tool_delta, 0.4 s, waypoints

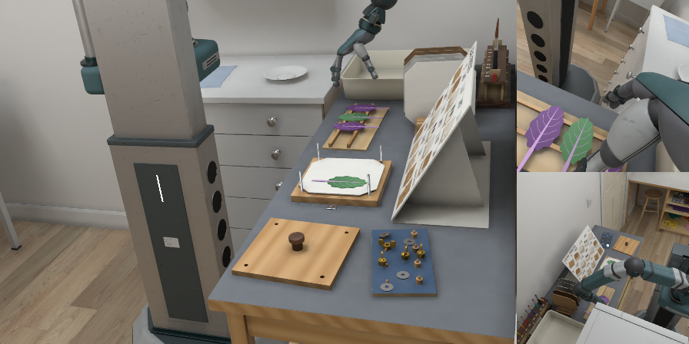R 202 581 1714, 4 93 -36, -88 21 43, 96, tips 15 -12 123, 21 104 125, 4 106 125. Base. Camera 711, -5 44 90, 99 12 0

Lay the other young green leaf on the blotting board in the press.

R497513543484483467500t500500500i500502500m500500500 B500500500
